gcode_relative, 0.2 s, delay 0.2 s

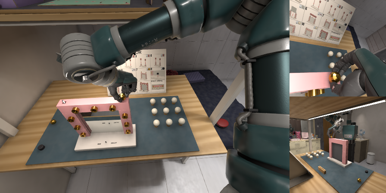R 449 -37 289, 0 1 -100, 71 -71 -1, 17, tips 14 32 124, 24 64 125, 7 63 125, -10 40 61, -21 40 55. Base. Head -17 45. Camera 131 -26 593, 68 -21 -71, -29 -96 0

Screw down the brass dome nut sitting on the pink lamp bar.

G91 G1 X1.3 Y-0.5 Z0.0 A0.1 B-0.1 C-24.6 S2.4
M100 (ring) 0.1 0.9 -2.6
M100 (little) -0.3 0.9 -1.4
